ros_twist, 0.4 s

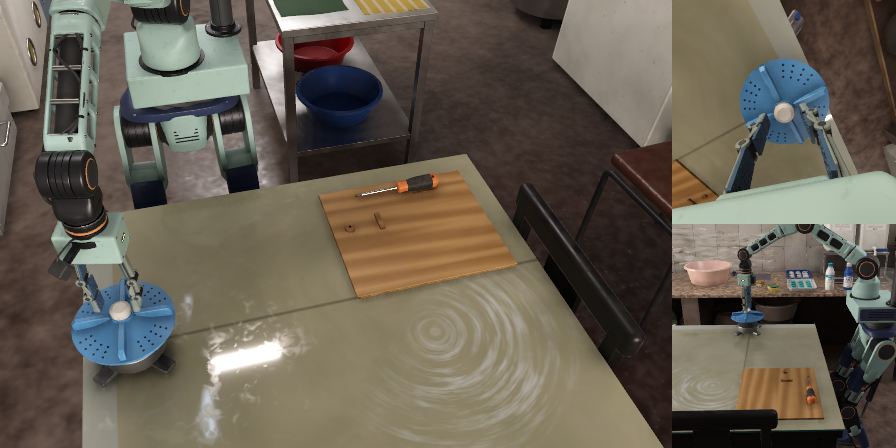R 633 -163 153, 1 1 -100, -25 -97 -1, 54. Base. Camera 1370 12 1009, -68 20 -71, 26 96 2

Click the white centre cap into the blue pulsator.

twist: {linear: {x: -0.071, y: 0.020, z: 0.157}, angular: {x: 0.00, y: 0.00, z: 0.00}}
gripper: {position: 0.053}
cmd_vel: {linear: {x: 0.000, y: 0.000}, angular: {z: 0.000}}
